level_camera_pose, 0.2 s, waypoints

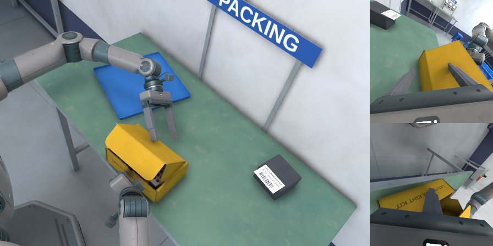R -90 971 549, -19 62 76, -65 -66 37, 0. L 35 911 680, 28 50 -82, -60 -57 -55, 110. Base. Camera 1827, 9 77 63, 99 -12 0
R478743387481562576435434537000 L509728420528550418440443445110 B500500500

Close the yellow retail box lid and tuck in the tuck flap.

R482743392486562577437435541000 L510727422526546415447433448110
